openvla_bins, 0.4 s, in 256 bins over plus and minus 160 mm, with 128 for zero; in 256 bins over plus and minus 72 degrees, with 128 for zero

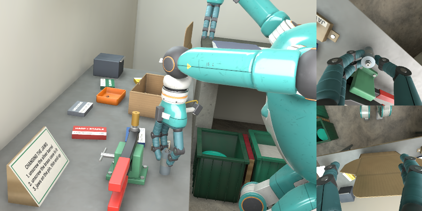R 178 -252 1280, -10 93 35, -23 32 -92, 126, tips 0 -75 146, 12 74 147, -12 74 147. L 20 123 909, -11 93 35, 49 36 -80, 16, tips 0 17 145, 12 -17 146, -12 -16 147. Base. Camera 480, 10 -93 -35

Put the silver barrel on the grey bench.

128 128 128 128 128 128 255 128 128 128 128 128 128 128 128 128 128 129 128 128 127 128 39 128 145 135 128 114 133 128 116 132 128 128 128
